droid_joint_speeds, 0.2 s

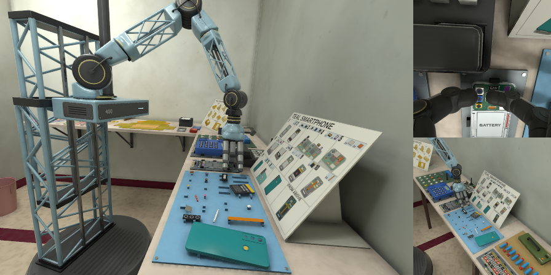R joints -39 48 -29 113 41 30 58, 640 147 20, 1 -4 -100, 22 -97 4, 11, tips 0 -19 158, 30 119 162, 0 16 160, -30 119 162. Torso joints 531. Camera 740 -684 314, -25 94 -22, 96 27 6

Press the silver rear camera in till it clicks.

[-0.21, 0.08, -0.22, 0.00, -0.14, -0.04, 0.18, 0.93, 0.000, 0.000, 0.000, 0.000, 0.005, -0.005, 0.000, 0.000, 0.000, 0.000, 0.005, -0.005, 0.000]
